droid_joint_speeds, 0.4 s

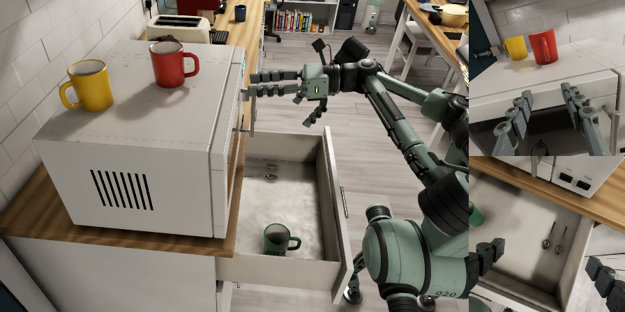R joints 84 50 -49 115 -103 103 44, 565 -198 1015, 52 11 -85, 21 -98 0, 116. L joints 121 21 -92 96 -139 77 82, 701 -9 1219, 99 -2 -16, -2 -100 0, 46. Torso joints 279. Camera 684 713 1631, 7 -74 -67, -99 -11 1

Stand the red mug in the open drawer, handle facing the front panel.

[0.00, 0.00, 0.00, 0.00, 0.00, 0.00, 0.00, 0.00, -0.16, -0.29, -0.20, -0.46, -0.78, -0.16, 0.31, 0.60, 0.000]
